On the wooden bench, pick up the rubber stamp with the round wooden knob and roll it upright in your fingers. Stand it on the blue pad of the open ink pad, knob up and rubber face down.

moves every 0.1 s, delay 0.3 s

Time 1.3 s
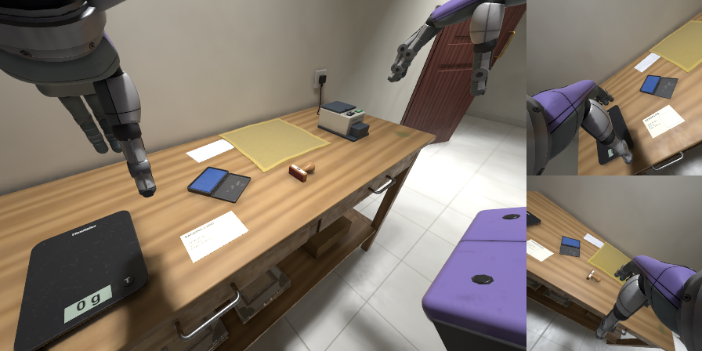C536 R571517339500600500440500580096t515488623i521606624m504606625r487607622e610486253 L465531300500600500560500420096t515512623i521394624m504394625r487393622e418495238

hold
Rm500498500
Ri498500500m500481499r500489501
Ri496500500m500456485r500458494
Ri495500500m502445462r502436467
R500500500m502458456r503449447
Ri498500500m502482468r502477457
Rr501496478
Rm500499494r500499493
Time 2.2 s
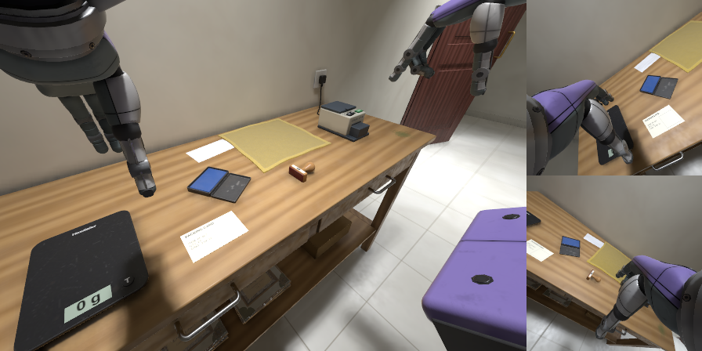C536 R571517339500600500440500580077t515488623i517605624m505553600r488551604e610486253 L465531300500600500560500420096t515512623i521394624m504394625r487393622e418495238

Ri500499500m500500496r500500495
R497504504t500506501i500494501
R492511509t500511501i499489501m500500498
R486520516t500512501i499485501
R482528522t500513500i500486500
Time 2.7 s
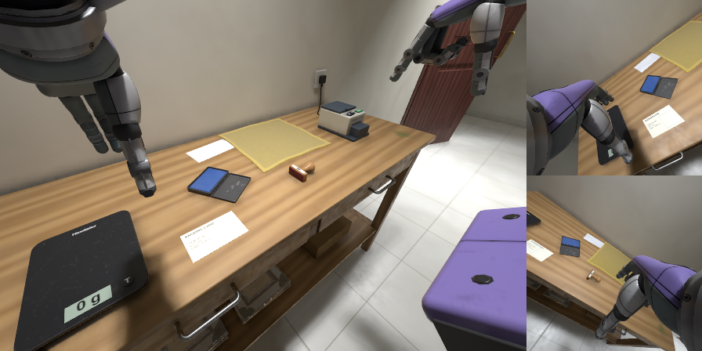C536 R571517339500600500440500580072t515488623i516604624m506544575r490540567e610486253 L465531300500600500560500420096t515512623i521394624m504394625r487393622e418495238

R480532524t500511500i500494500
R479534525t500506500i500496500
R478535526t500505500i500495500e494504531
R477537526t500511500i501487500m500500498r500500497e489499532
R478537525t500505500i500495500m501500500r500500499e480490530
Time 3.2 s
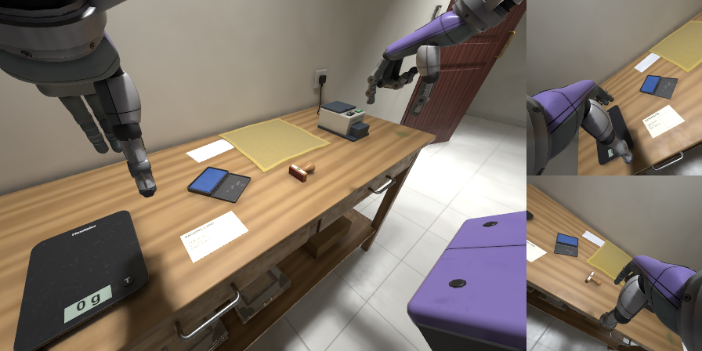C536 R561533351500600500440500580044t515507624i515587625m506544574r490540567e607486265 L465531300500600500560500420096t515512623i521394624m504394625r487393622e418495238

R479538524t500499500i500503500m500500501e473486531
R480539524m500500501r500500501e471489533
R481539524i500505500r500500501e470493535
R483537521e474500532
R486532517e480505527
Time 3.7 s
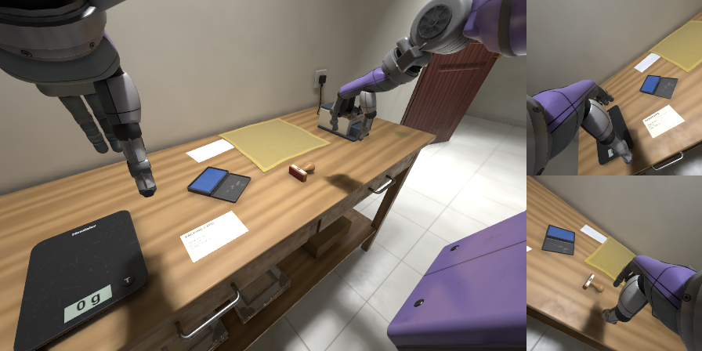C536 R551551363500600499440501580036t515512624i515581625m506544574r490540565e600483279 L465531300500600500560500420096t515512623i521394624m504394625r487393622e418495238

R489525513e485506521
R492519509e489505516
R495512506e492503510
R498506503e495501505
R499502501e497500502
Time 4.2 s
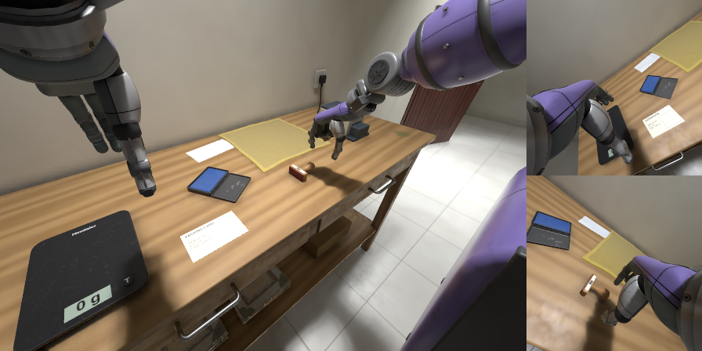C536 R543568372500600499440500580040t515510624i515584625m506544574r490540566e587483295 L465531300500600500560500420096t515512623i521394624m504394625r487393622e418495238

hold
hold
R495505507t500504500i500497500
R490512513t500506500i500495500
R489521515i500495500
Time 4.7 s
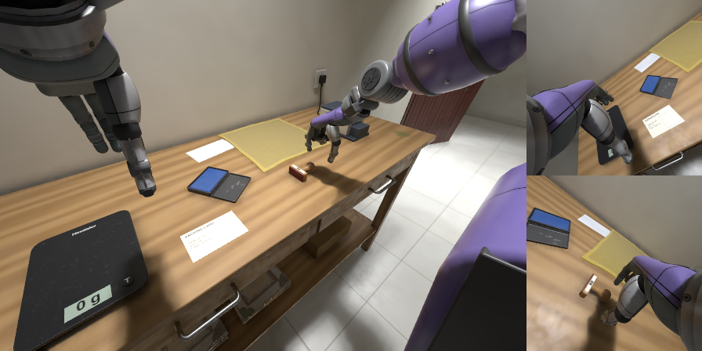C536 R542571374500600500440500580040t515510624i515584625m506544574r490540566e584484298 L465531300500600500560500420096t515512623i521394624m504394625r487393622e418495238

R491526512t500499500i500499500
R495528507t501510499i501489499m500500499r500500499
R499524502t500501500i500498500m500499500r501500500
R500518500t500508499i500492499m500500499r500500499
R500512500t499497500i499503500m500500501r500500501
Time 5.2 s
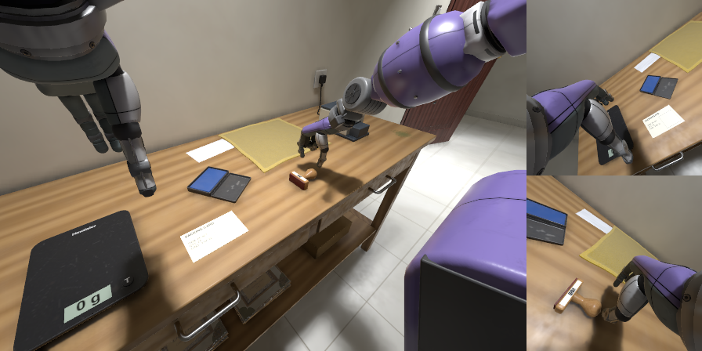C536 R538580379500600500440500580033t515514624i515580625m506544574r490540566e580489306 L465531300500600500560500420096t515512623i521394624m504394625r487393622e418495238

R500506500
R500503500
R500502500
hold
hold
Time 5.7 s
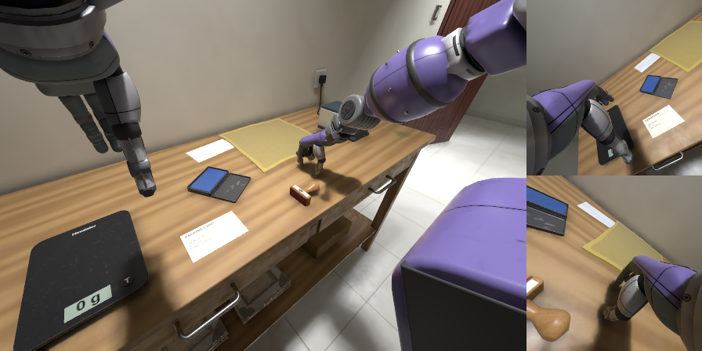C536 R538587380500600500440500580028t515517624i515576625m506543574r490540566e580494309 L465531300500600500560500420096t515512623i521394624m504394625r487393622e418495238

R500491500t500497500i500504500
R500480499t500492500i500510500
R500471496t500493500i500508500
R501468491i500504500
R502474481
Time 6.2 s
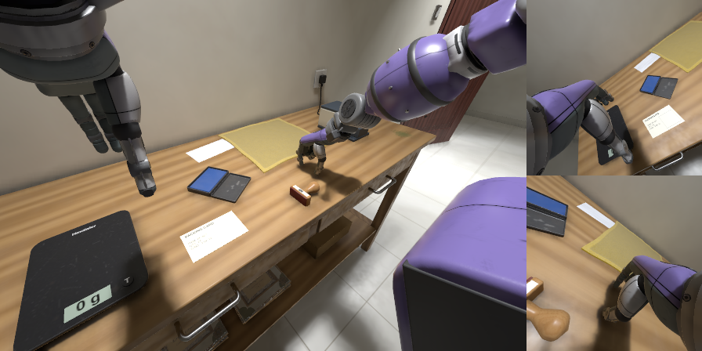C536 R537585380500600500440500580032t515515624i515579625m506544575r490540566e580493309 L465531300500600500560500420096t515512623i521394624m504394625r487393622e418495238

R503483471
R503491466
R503495463
R504498464
R504499464
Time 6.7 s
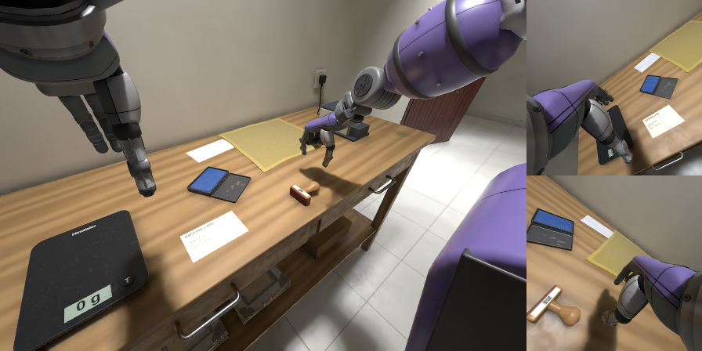C536 R538572370500600501440499580041t515509624i515585625m506544575r490540566e581482299 L465531300500600500560500420096t515512623i521394624m504394625r487393622e418495238

R503500471499501500500
R502501479
R501501488
R500500494
hold
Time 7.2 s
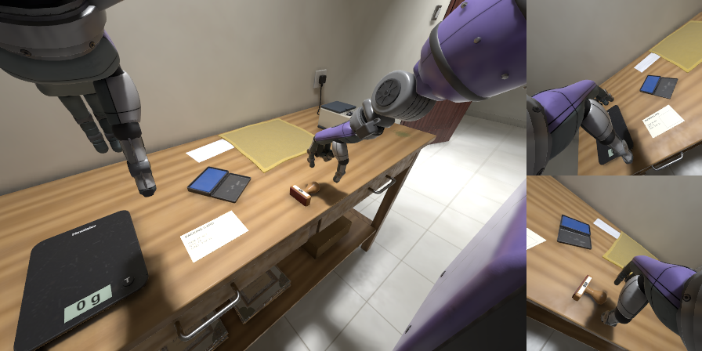C536 R540571352500600500441500581041t515509624i515585625m506544575r490540566e583474287 L465531300500600500560500420096t515512623i521394624m504394625r487393622e418495238

hold
hold
R495503508t500507500i500494500
R489507515
R487515518500499500500i500494500
R489523516t501504500i501495500m500500499r500500499
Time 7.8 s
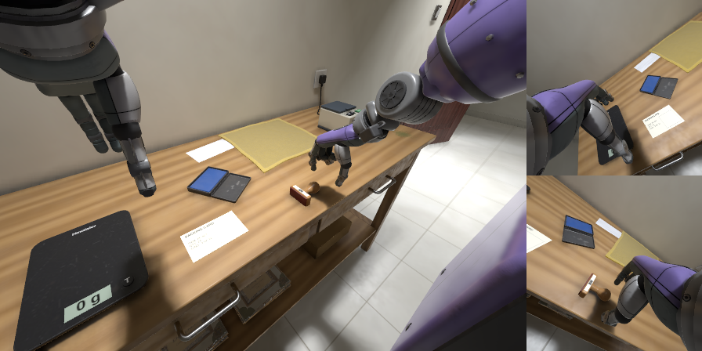C536 R540571350500600500441500581041t515509624i515585625m506544575r490540566e583472285 L465531300500600500560500420096t515512623i521394624m504394625r487393622e418495238

R494525510t502516498i502483498m500500497r500500497
R498523503t501500500i500498500m500500499r500500499
R499517500i499504501m500500501r500500501
R500512500t499492501i499509501
R500507500
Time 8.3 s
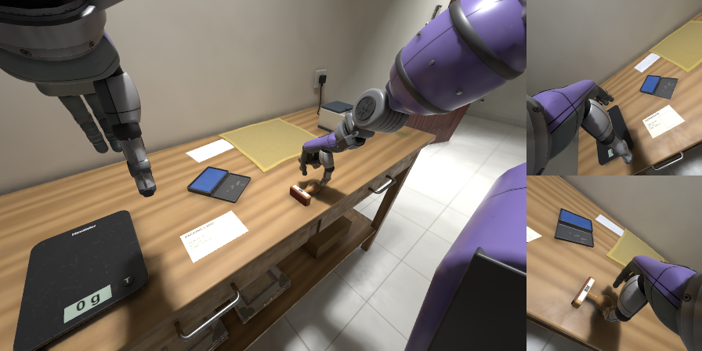C536 R535580357500600499440501580025t515519624i516573625m506544573r490540565e578478296 L465531300500600500560500420096t515512623i521394624m504394625r487393622e418495238

R500503500
hold
R500501500
hold
hold
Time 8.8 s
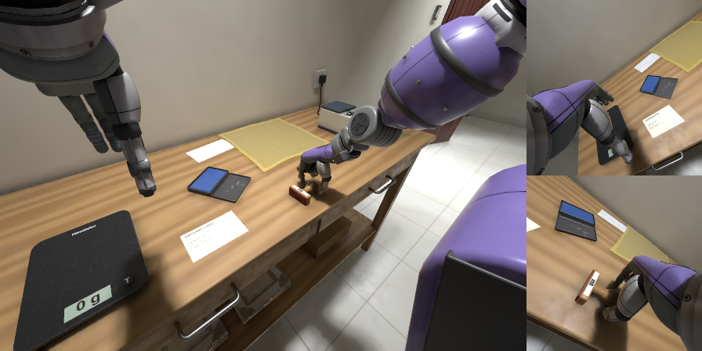C536 R535586357500600500440500580030t515516624i515577625m506544574r490540566e578481300 L465531300500600500560500420096t515512623i521394624m504394625r487393622e418495238

hold
R499499498500497500500t500506500i500495500
R499499496500494500500
Rt500506500i500495500
R500500499t500504500i500495500
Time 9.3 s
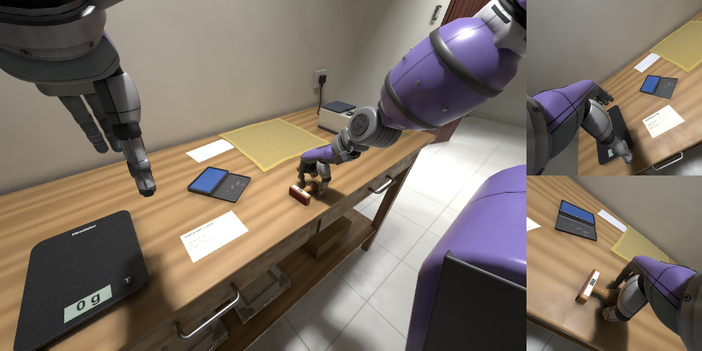C536 R535586357500600500440500580030t515516624i515577625m506544574r490540566e578481300 L465531300500600500560500420096t515512623i521394624m504394625r487393622e418495238

Rt500504500
Rt500504500i500495500
Rt500504500i500495500
Rt500504500i500495500
Rt500501500i500499500
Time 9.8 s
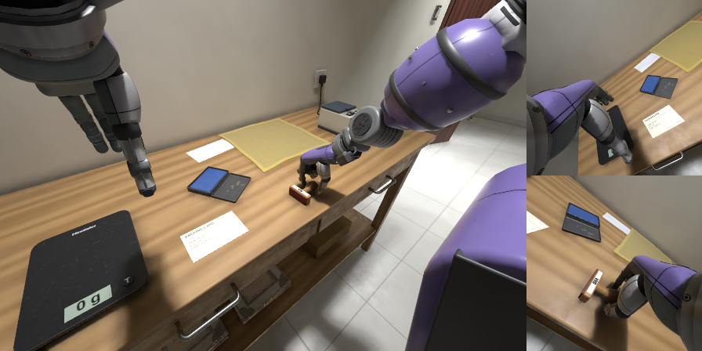C536 R535586356500600500436500577018t515524624i515570625m506544574r490540566e580482300 L465531300500600500560500420096t515512623i521394624m504394625r487393622e418495238

Rt500505499i500495499m500500499r500500499
Rt501508498i501493498m500500497r500500497
Rt500508498i501492498
R500499500t500509498i501491498m500500497r500500497
R500496500i501491498m500500497r500500497
R500489500t501509498m500500497
R500482500i501491498m500500497r500500497
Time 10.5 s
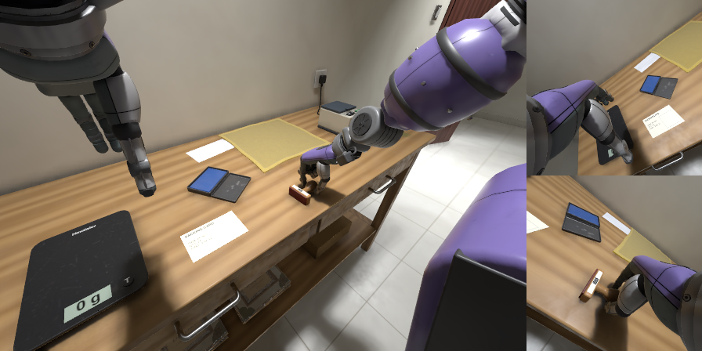C536 R535586356500600500436500577014t515527624i516566625m506544572r490540564e580482300 L465531300500600500560500420096t515512623i521394624m504394625r487393622e418495238

R500475500t501510498i501490498m500500497r500501497
R500472499m500500497
R500472500i501490497m500500497r500501497
R500474500t501511497m500500497
R500481500i501489497r500501498
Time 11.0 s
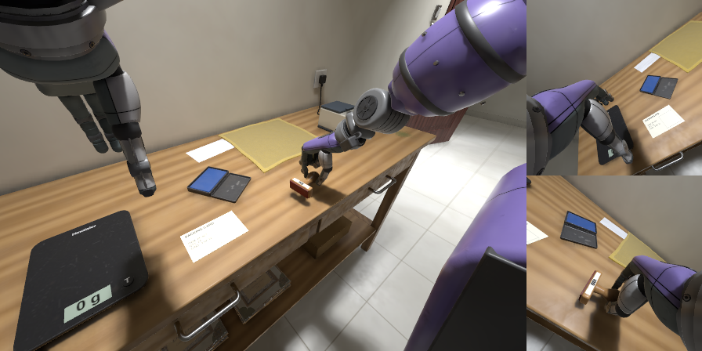C536 R535578356500600500436500577013t515527624i515566626m506544567r490541559e580478295 L465531300500600500560500420096t515512623i521394624m504394625r487393622e418495238

R500488500t501513497i501488497m500501498
R500493501i502488497r500501499
Ri502487497r500501499
R500500500i502487496
hold
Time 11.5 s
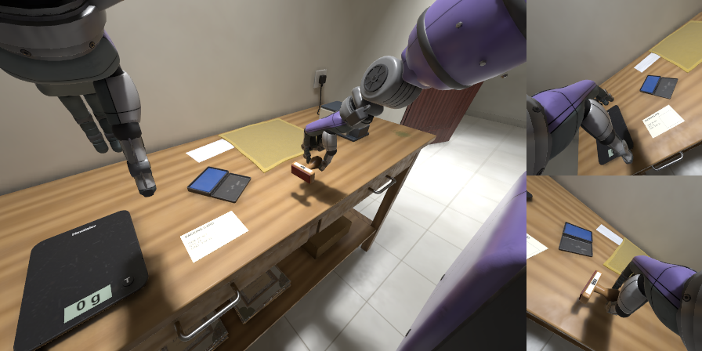C536 R535567356500600500436500577013t515528624i515566625m506545563r490542556e580473288 L465531300500600500560500420096t515512623i521394624m504394625r487393622e418495238

Rt501513496i502486496
Rt501514496
Rt501511497i502489497
Rt501509498i502491498
Rt501507498i501493498r500500501
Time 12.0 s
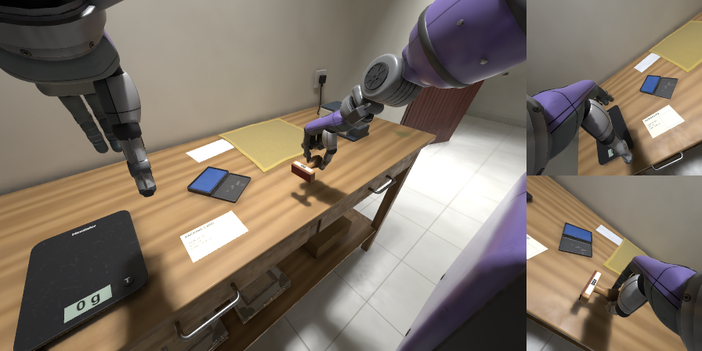C536 R535567356500600500436500577013t515527624i515566625m506545563r490543555e580473288 L465531300500600500560500420096t515512623i521394624m504394625r487393622e418495238

Rt500506499i500494499m500500501
Rt500505499i500495499m500500502r500499502
Rm500499503r500499502
Rt501504499i501495499m500499503r500499503
Rm500500503
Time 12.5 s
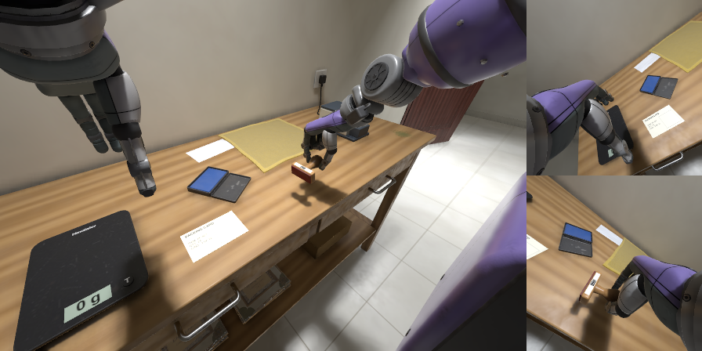C536 R535567356500600500436500577014t515527624i515566625m506545563r490543556e580473288 L465531300500600500560500420096t515512623i521394624m504394625r487393622e418495238

Rr500499502
Rt500503499i500496499m500500502
Rr500500501
Rr500500501
Rt500503500m500500501
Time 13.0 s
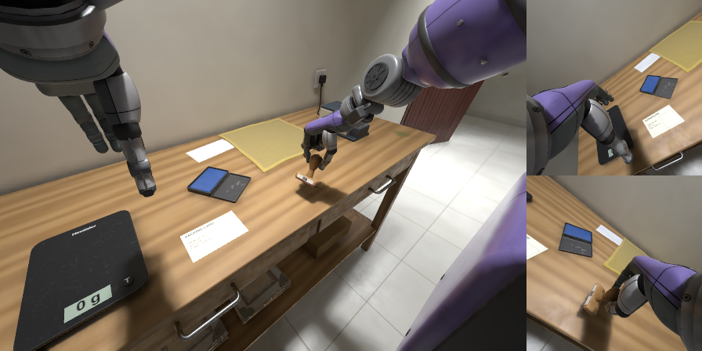C536 R535567356500600500436500577013t515527624i515566625m507544567r490541560e581473288 L465531300500600500560500420096t515512623i521394624m504394625r487393622e418495238

Rr500500501
Rt500502500i501498500m500500502
Rr500500501
hold
Rr500499501
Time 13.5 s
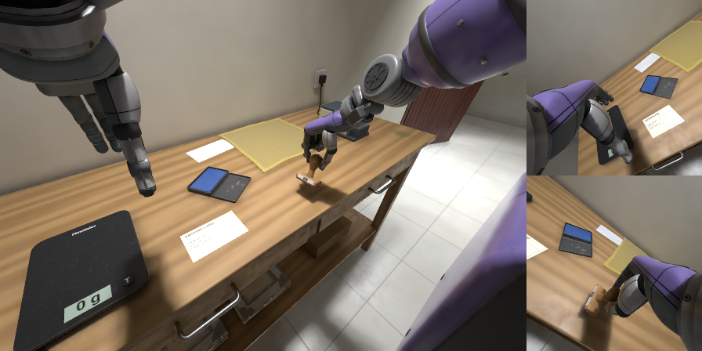C536 R535567356500600500436500577013t515527624i515566625m507543569r490541561e581473288 L465531300500600500560500420096t515512623i521394624m504394625r487393622e418495238

Rm500500501
hold
Rr500500501
Ri500498499
hold
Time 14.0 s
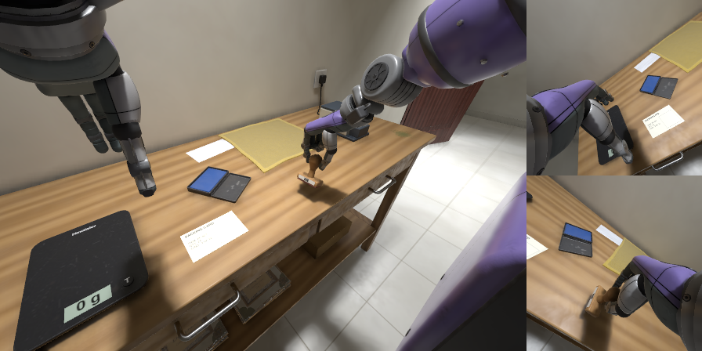C536 R535567356500600500436500577013t515527624i516566626m507543570r490540562e581473288 L465531300500600500560500420096t515512623i521394624m504394625r487393622e418495238

hold
Rt500501500m500500501
hold
hold
Rr500500501
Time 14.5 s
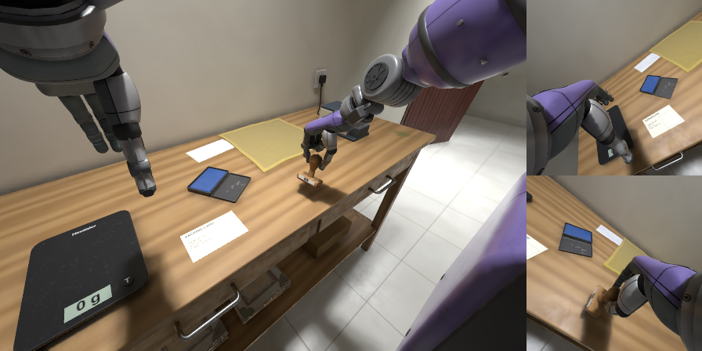C536 R535567356500600500436500577013t515527624i516566625m507543571r490541563e581473288 L465531300500600500560500420096t515512623i521394624m504394625r487393622e418495238

hold
Ri499499500
hold
Ri500499500
hold
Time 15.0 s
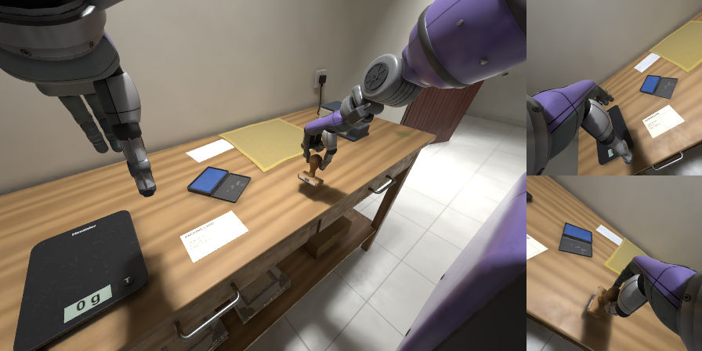C536 R535567356500600500436500577014t515526625i516566625m507543571r490541564e581473288 L465531300500600500560500420096t515512623i521394624m504394625r487393622e418495238

R494498501500498500500t500504499i501496499r500500499
R485493502501496499500m500500499r500500498
R474490504502494499500t500505499i500495499m500500498
R463488506502492499500r500501498
R456489507502491499500m500500498
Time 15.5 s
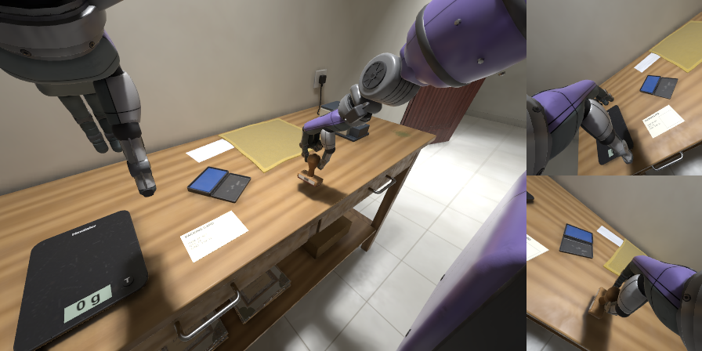C536 R533566356500600500434500575013t515527624i515566625m507543571r490541564e580473289 L465531300500600500560500420096t515512623i521394624m504394625r487393622e418495238

R452492508502490500500
R450494508502490500500r500500499
R449496508503489499500e477508521
R448498508503489499500e480513523
R449500509503490500500e480517524
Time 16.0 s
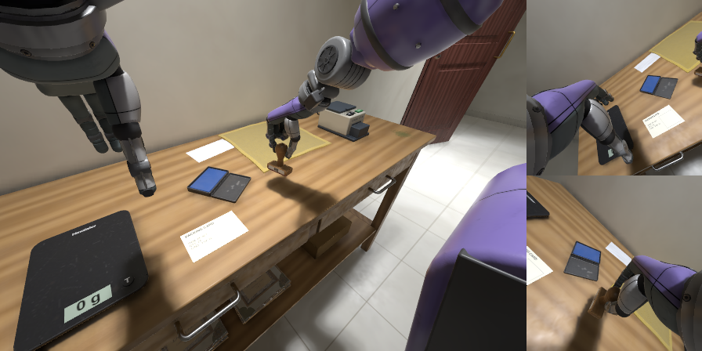C536 R508561361502600504422499562013t515527624i515565625m507543569r490542561e565472296 L465531300500600500560500420096t515512623i521394624m504394625r487393622e418495238

R449503509503490500500e479520524
R450505508503489500500e478523525
R455508507502490500500e479525524
R462511506502492500500e481525521
R471513505502494500500e485523517
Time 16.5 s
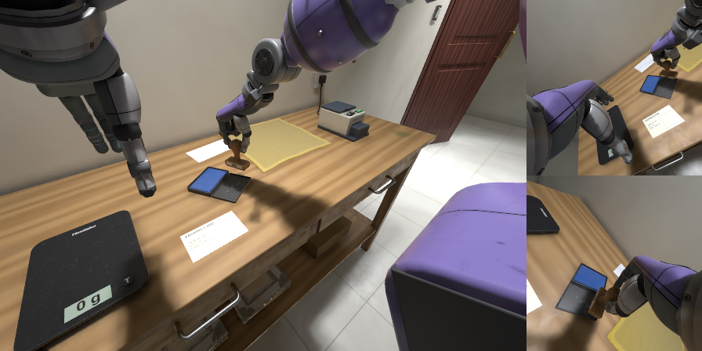C536 R483561365503600509412498547013t515527624i515565625m507543569r490541560e556479306 L465531300500600500560500420096t515512623i521394624m504394625r487393622e418495238

R481512504501496501500e490517511
R488509502501497501500e494512507
R494505501e497507504
R498502501e500503502
R500501500e500501501
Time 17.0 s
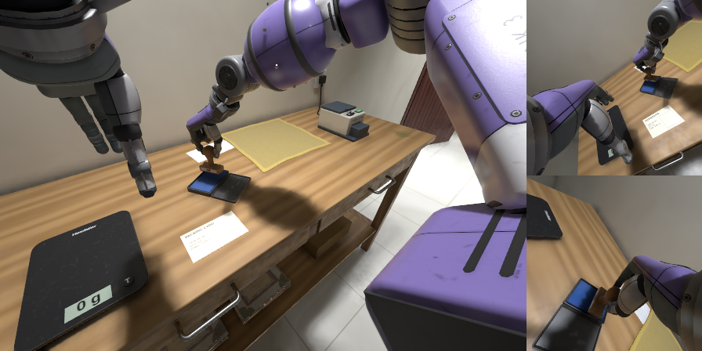C536 R466567368502599512407498536013t515527624i515565625m507543569r490541560e546491316 L465531300500600500560500420096t515512623i521394624m504394625r487393622e418495238

hold
hold
hold
R499504499
R497508498t500503499i501497499
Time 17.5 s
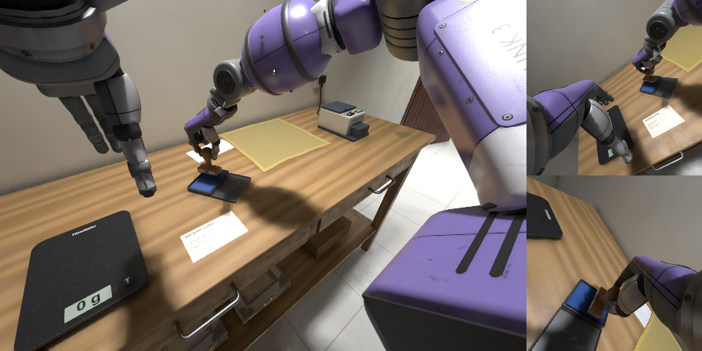C536 R465568368502599512406497535013t515527624i515565625m507543569r490541560e545493318 L465531300500600500560500420096t515512623i521394624m504394625r487393622e418495238

R497510498500499501500r500500501
R498509499
R499508500500499501500m500500501
R499507500i500498500
R500504500
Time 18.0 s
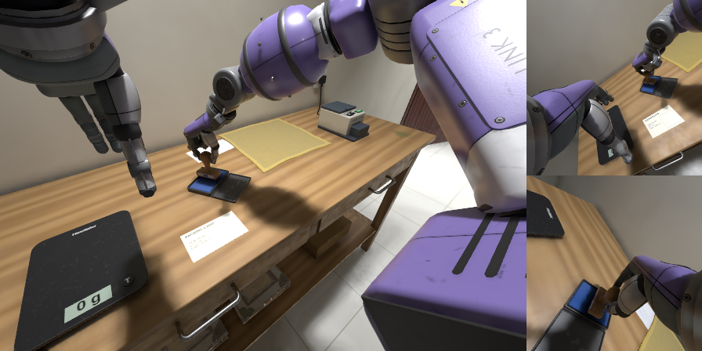C536 R465572367501599512406497534013t515527624i516565625m507543569r490541561e544494318 L465531300500600500560500420096t515512623i521394624m504394625r487393622e418495238

R500503499
hold
R500501500
Rt500501500
Rr500499501
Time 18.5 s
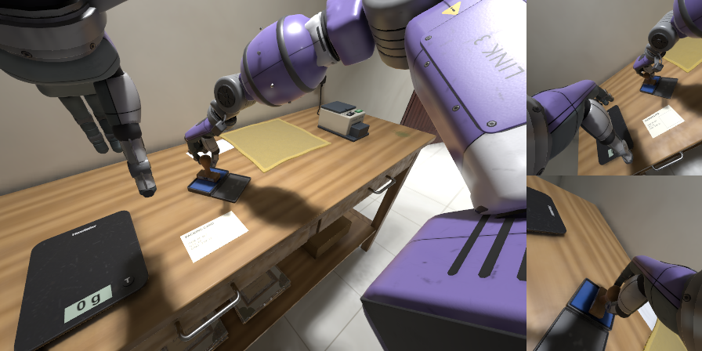C536 R464574367500599512406496534012t515528624i515566625m507543569r490541561e544495319 L465531300500600500560500420096t515512623i521394624m504394625r487393622e418495238

Rr500500501
Rt500501500i500499500r500501500
Rt500499500i500501500r500501499
Ri500502500
Rt500498500i500503500
Rt500497500i500504500
Rt500494500i500507500m500500502r500499502
Rt500494500r500499504
Rm499500504r500499504
hold
R500499500t500497500i499502500
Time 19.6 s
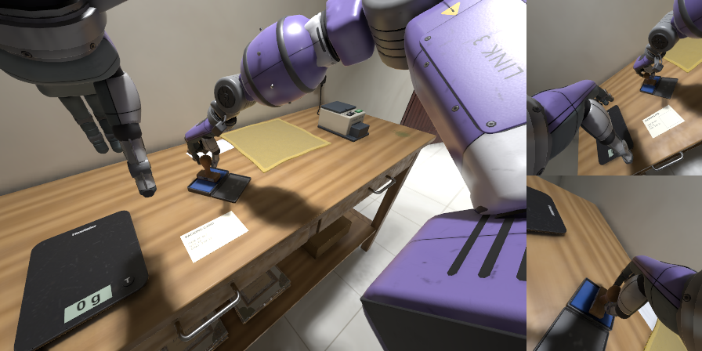C536 R464574367500599512406496534020t515523624i516572625m507543570r490541562e544495319 L465531300500600500560500420096t515512623i521394624m504394625r487393622e418495238

R500493500t500492500i499507500
R500484499t500486500i499513500r500500501e505496498
R501474498t500483500i500516500e508491495
R502468496t500487500i500513500e508488493
R503463492497500500500e511488493
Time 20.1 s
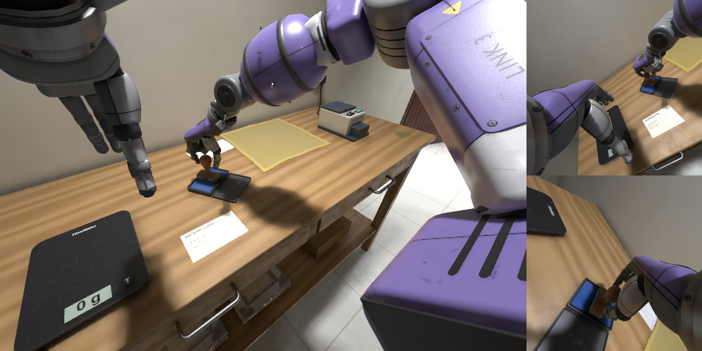C536 R464573367500599512406496534027t515518624i515576625m506543574r490541565e544495319 L465531300500600500560500420096t515512623i521394624m504394625r487393622e418495238

R504462488494500500500e513491494
R506466485493500500500
R507473483493500500500
R505481485494500500500
R504489489
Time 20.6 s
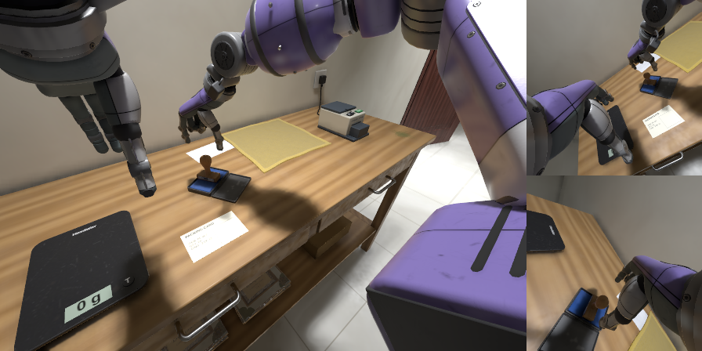C536 R465556364500600509406497534053t515501624i515593625m506543574r490541566e550489315 L465531300500600500560500420096t515512623i521394624m504394625r487393622e418495238

R502496495498500500500
hold
R500501500
hold
hold
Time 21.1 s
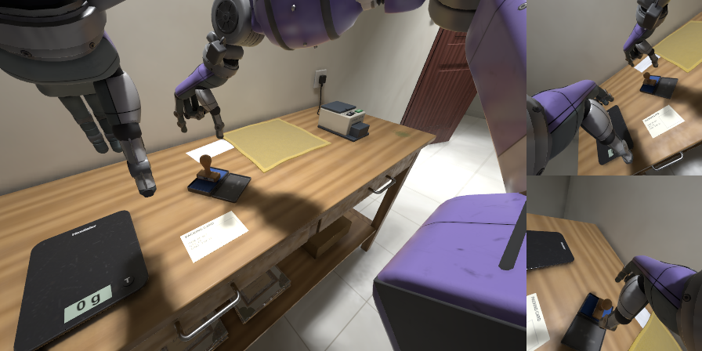C536 R468547357500600500406500534054t514500624i515594625m506543574r490541566e554486313 L465531300500600500560500420096t515512623i521394624m504394625r487393622e418495238

hold
hold
hold
hold
hold
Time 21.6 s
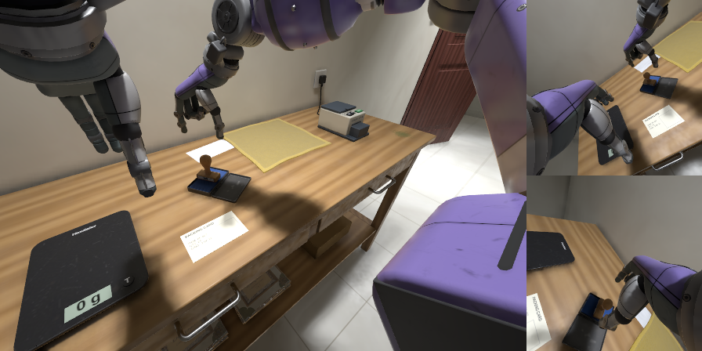C536 R468547356500600500406500534054t514500624i515594625m506543574r490541566e554486313 L465531300500600500560500420096t515512623i521394624m504394625r487393622e418495238

hold
hold
hold
hold
hold
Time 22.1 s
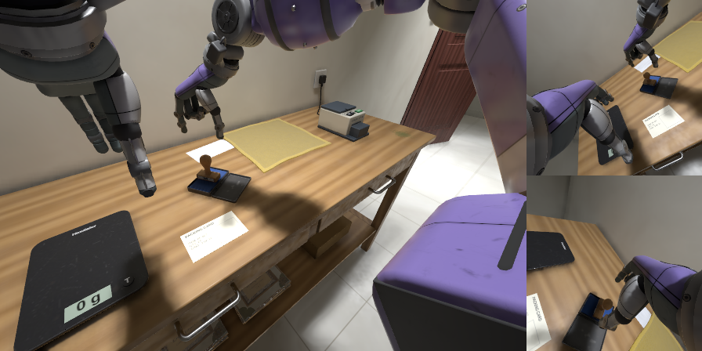C536 R468547356500600500406500534054t514500624i515594625m506543574r490541566e554486313 L465531300500600500560500420096t515512623i521394624m504394625r487393622e418495238

done
